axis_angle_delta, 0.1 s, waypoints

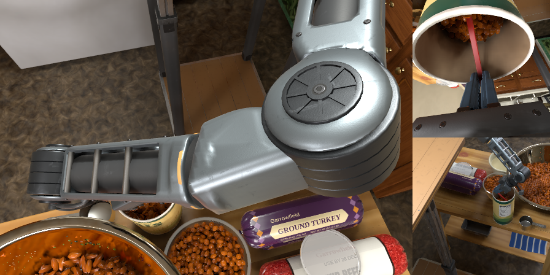R 573 -354 250, 0 62 -78, -100 -1 0, 8. Camera 741 -337 838, -38 13 -92, 26 97 3

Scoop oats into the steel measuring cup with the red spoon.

position: -0.2 1.1 1.0; rotation: -1.00 -0.04 0.00 5.5; gripper: 0.6
